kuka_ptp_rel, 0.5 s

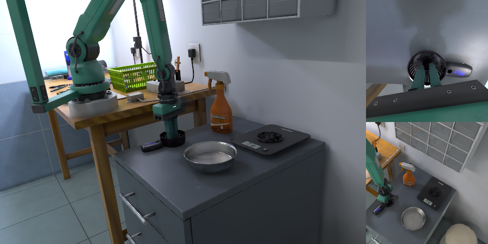R joints 7 39 136 5 -158, 296 -39 30, 1 0 -100, -49 -87 0, 13. Camera 535 -924 383, -21 93 -32, 98 19 -8

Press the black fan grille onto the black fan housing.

PTP_REL {A1 -0.05, A2 -9.86, A3 6.14, A4 -13.36, A5 0.05}
GRIP(64.6)
